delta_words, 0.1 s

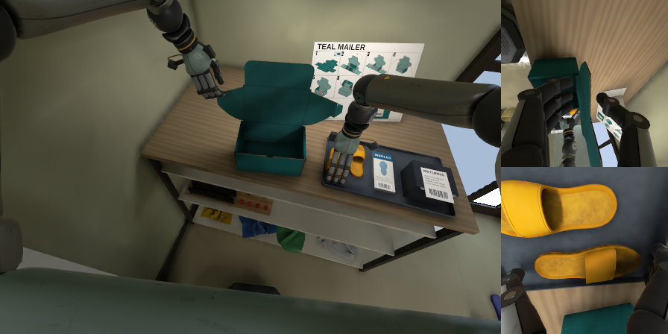R 321 636 475, -1 100 -4, -28 -4 -96, 126, tips 0 -97 130, 23 96 133, 0 96 132, -23 96 133. L -104 401 596, 39 91 14, 15 -21 97, 36, tips 0 28 145, 23 -26 147, 0 -26 147, -23 -26 147. Base. Head 6 54. Camera 1483, 0 82 58, 100 0 0

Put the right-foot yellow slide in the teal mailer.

R down 4 away 1 tipaway 0t500499500i500500500m500500500r500500500 L right 0 open 1t500500500i500500500m500500500r500500500 B500500500 E499500
